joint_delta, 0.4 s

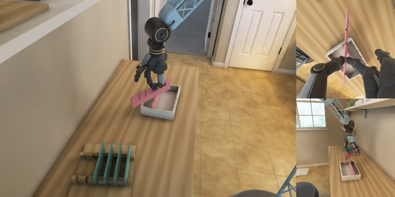R joints 59 69 45 97 106 -47 -107, 676 -338 177, 2 -9 -100, 65 -75 8, 0, tips 0 -12 174, 30 95 176, 0 10 177, -30 95 176. Torso joints 806. Base. Camera 689 547 757, 1 -80 -60, -100 -3 2

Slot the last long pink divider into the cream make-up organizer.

R586508507526453526229500t500516492m500475486r500500500 B500500500
